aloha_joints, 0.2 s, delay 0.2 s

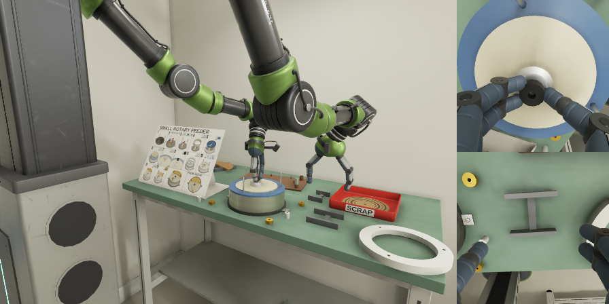R joints 13 22 70 39 -101 79, 588 -266 135, 0 -1 -100, 6 -100 1, 100, tips 0 -59 146, 12 58 147, -12 58 147. L joints -21 39 38 22 -106 38, 583 -6 110, 6 1 -100, -95 -29 -6, 18, tips 0 19 144, 12 -15 146, -12 -17 146. Torso joints 826. Base. Camera -270 -506 409, 79 58 -20, 59 -80 -1
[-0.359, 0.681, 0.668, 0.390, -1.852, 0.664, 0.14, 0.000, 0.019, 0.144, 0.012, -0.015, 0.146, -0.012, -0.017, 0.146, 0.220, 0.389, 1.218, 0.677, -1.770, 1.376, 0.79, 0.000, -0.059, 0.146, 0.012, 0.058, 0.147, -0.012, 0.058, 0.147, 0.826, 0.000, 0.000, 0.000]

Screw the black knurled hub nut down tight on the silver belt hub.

[-0.449, 0.771, 0.501, -0.182, -1.889, -0.297, 0.03, 0.000, 0.009, 0.141, 0.012, -0.009, 0.144, -0.012, -0.011, 0.144, 0.219, 0.390, 1.218, 0.677, -1.771, 1.377, 0.80, 0.000, -0.060, 0.145, 0.012, 0.058, 0.147, -0.012, 0.058, 0.147, 0.826, 0.000, 0.000, 0.000]
